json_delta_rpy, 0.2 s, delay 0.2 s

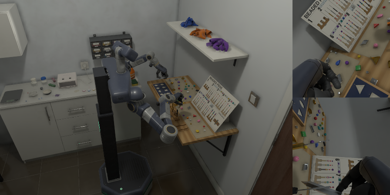R 478 -93 1033, 68 -10 -72, 42 86 28, 1, tips 16 35 124, 16 57 126, 7 44 66, -10 42 58, -22 41 53. L 441 259 1064, 0 0 -100, -87 50 0, 13, tips 17 -27 107, 17 -67 108, 6 -43 74, -10 -40 66, -21 -39 59. Base. Camera -193 -1367 2062, 24 79 -57, 96 -29 0

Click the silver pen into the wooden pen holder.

{"right": {"position": {"x": -8.9, "y": 17.0, "z": -2.5}, "rotation": {"roll": -6.2, "pitch": -2.9, "yaw": 3.6}, "grip": 0.00}, "left": {"position": {"x": 0.1, "y": 0.3, "z": -0.1}}}
